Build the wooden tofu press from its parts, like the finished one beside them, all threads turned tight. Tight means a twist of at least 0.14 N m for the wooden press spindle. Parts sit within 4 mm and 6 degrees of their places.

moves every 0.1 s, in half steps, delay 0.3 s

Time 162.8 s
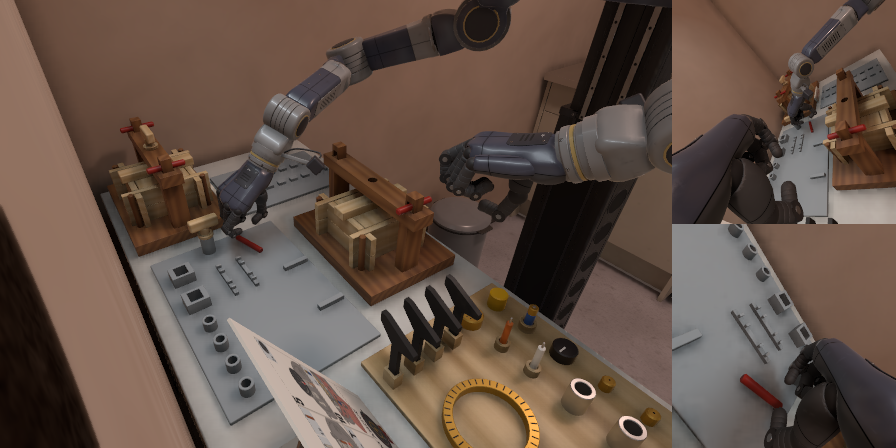C537 R453628415484598513438500422018t517521606i517566607m506543574r490540566l478539560e508570503 L541575361467592519579538452017t517475607i517430607m506457574r490460566l479461560e643567317

Rt501500500i500500501m500501500l501500500
Rt501500500i500501500m500500501
R502498501m500500501
hold
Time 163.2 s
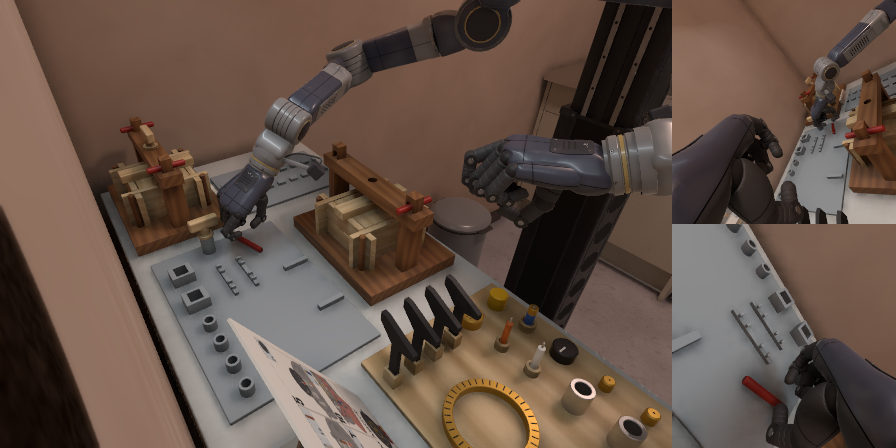C537 R453629415483598514437500422013t517527606i518565607m506543574r490540566l479539559e507571501 L544573357457588519580548463017t517475607i517430607m506457574r490460566l479461560e654575324

L503500503
hold
R501498502
L501500502
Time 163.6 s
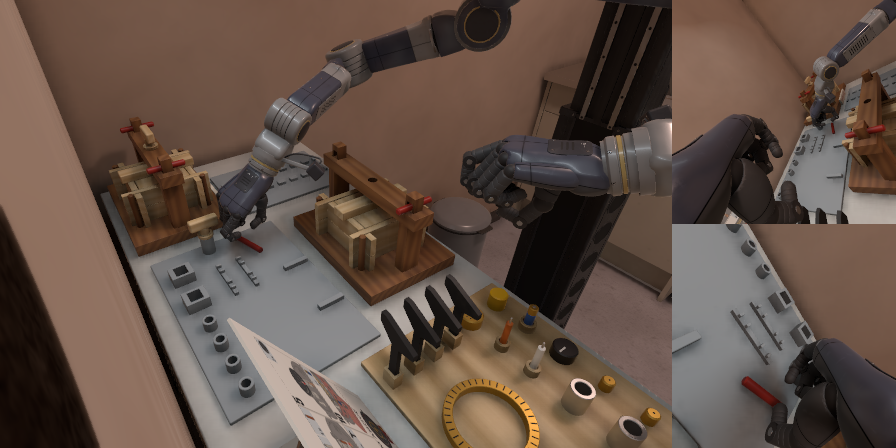C537 R453629415483598514437500422014t518526606i517567607m506543575r490540566l479539559e507571501 L544574357457588519580547463017t517475607i517430607m506457574r490460566l479461560e654575324

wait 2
R499516502500498500500
R497530503498498499500
R497532503
R499524502
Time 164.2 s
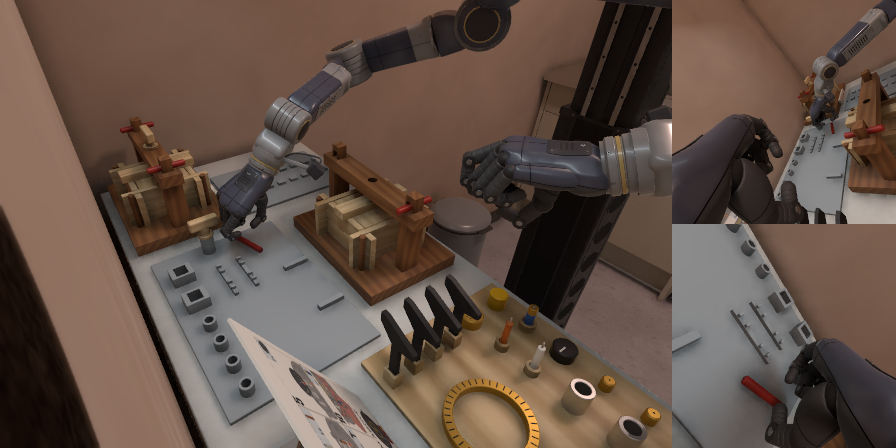C537 R453629415483598514437500422014t518526606i517567607m506543575r490540566l479539559e507571501 L544574357457588519580547463017t517475607i517430607m506457574r490460566l479461560e654575324

R501516502e499500496
R504508501e499498498
R502502501
hold
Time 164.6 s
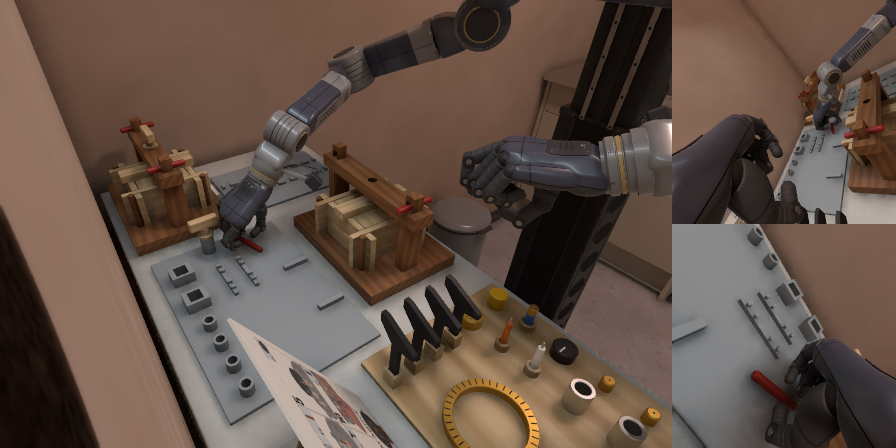C537 R452636415484598513438500422014t518526606i517567607m506543575r490540566l479539559e509574501 L543574357457588519580547463017t517475607i517430607m506457574r490460566l479461560e654575324

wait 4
R501500502
hold
hold
hold
Rt500505500i500496500
hold
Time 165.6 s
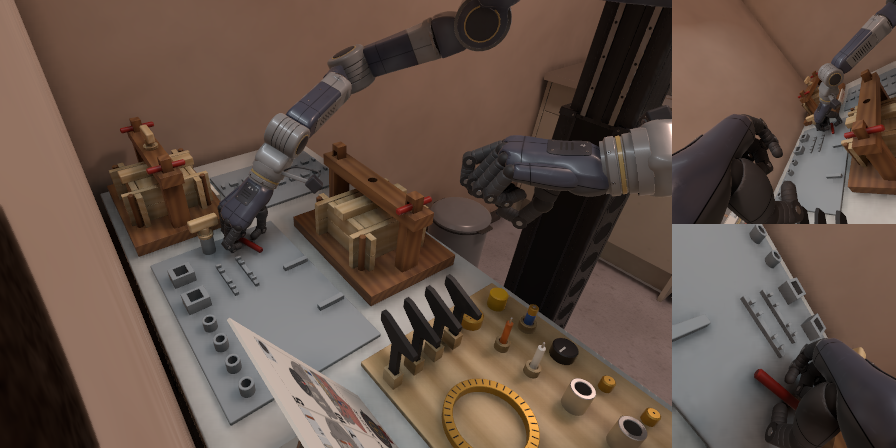C537 R452637415484598513438500422014t518526606i517567607m506543575r490540566l479539559e509574501 L544574357457588519580547463017t517475607i517430607m506457574r490460566l479461560e654575324

Ri501495500
Rt500502500i501495500
Ri501495500
Rt500502500i500495500
Rt500503500i500495500
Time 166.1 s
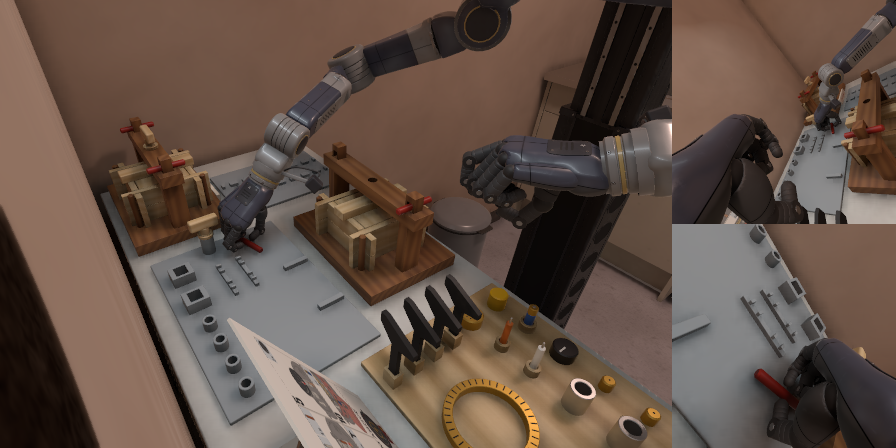C537 R452637415484598513438500422007t518531606i518563608m506543574r490540566l479539559e509574501 L544574357457588519580547463017t517475607i517430607m506457574r490460566l479461560e654575324

Rt500503500i500495500
Rt500501500i500499500
Rt500501499i500498499m500500499r500500499l500500499
R502494501500498500500i500498498m500500497r500500497l500500498
